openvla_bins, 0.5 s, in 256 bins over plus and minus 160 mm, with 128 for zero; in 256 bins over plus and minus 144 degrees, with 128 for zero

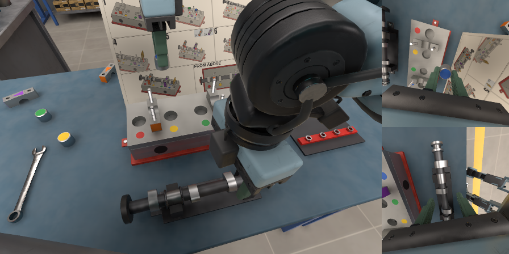R 70 76 297, 0 63 78, 34 73 -59, 54. L -62 -149 382, -2 63 77, -27 -75 61, 29. Base. Head 8 51. Camera 1232, 0 -63 -78

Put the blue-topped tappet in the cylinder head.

108 134 131 128 131 131 124 218 134 103 128 129 129 1 128 128 128 128 128
